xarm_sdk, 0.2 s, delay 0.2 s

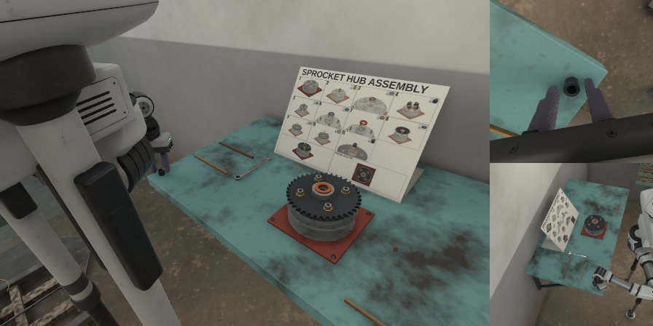R 494 212 23, 1 0 -100, -44 90 -1, 35. Base. Camera 3 -415 500, 71 44 -55, 47 -88 -9
arm.set_servo_cartesian([493.6, 212.3, 23.5, -179.7, 0.2, -153.7])
arm.set_gripper_position(271)
base.move(0.0, 0.0, 0.0)

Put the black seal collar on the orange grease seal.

arm.set_servo_cartesian([493.7, 212.2, 24.5, -179.7, 0.2, -153.8])
arm.set_gripper_position(1)
base.move(-0.1, 0.0, 0.0)
